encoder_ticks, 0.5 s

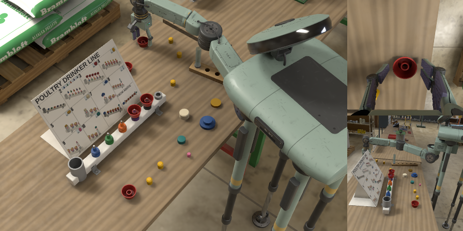R joints 18 96 -89 43 -87 95 -80, 917 45 33, 0 0 -100, 97 26 0, 76. Torso joints 590. Base. Camera -473 857 1528, 50 -35 -79, -58 -81 0
2250,3137,1040,2535,1057,3130,1139,76,590,0,0,2048

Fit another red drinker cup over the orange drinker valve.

2252,3131,1037,2539,1054,3123,1141,45,590,0,0,2048
